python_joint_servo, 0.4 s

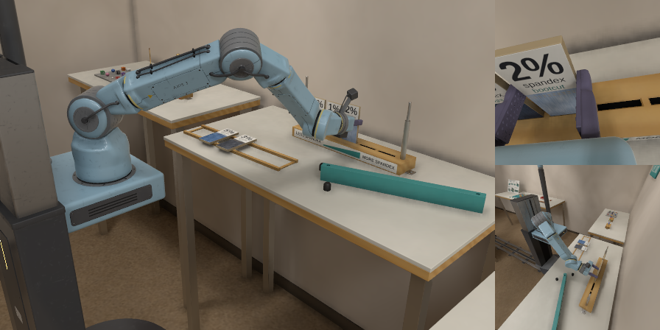R joints 51 63 29 85 120 41 -4, 738 -325 104, 98 1 -21, 1 -100 0, 54. Torso joints 575. Base. Camera -458 -1183 616, 60 68 -41, 75 -66 0
arm.servo_j([0.892, 1.096, 0.514, 1.487, 2.097, 0.714, -0.075])
arm.gripper.move(0.054)
torso.move(0.575)
base.move(0.000, 0.000, 0.000)

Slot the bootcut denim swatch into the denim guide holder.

arm.servo_j([0.889, 1.111, 0.508, 1.482, 2.094, 0.727, -0.084])
arm.gripper.move(0.045)
